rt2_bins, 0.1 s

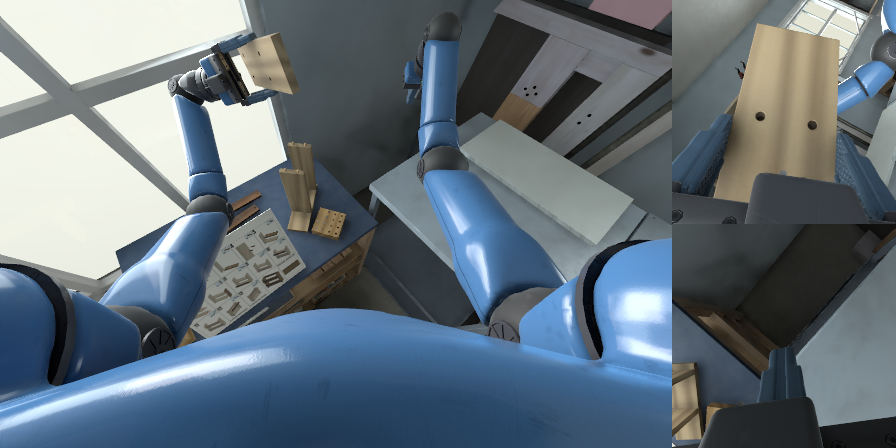R 795 -276 1285, 37 -2 -93, -6 -100 0, 0. L 625 138 1474, -16 -93 32, -28 -27 -92, 89. Base. Head -2 62. Camera 95 -3 1742, 47 -2 -88, -4 -100 0

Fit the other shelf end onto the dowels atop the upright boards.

0 128 128 128 128 128 128 255 121 126 133 121 120 125 40 128 128 128 128 128
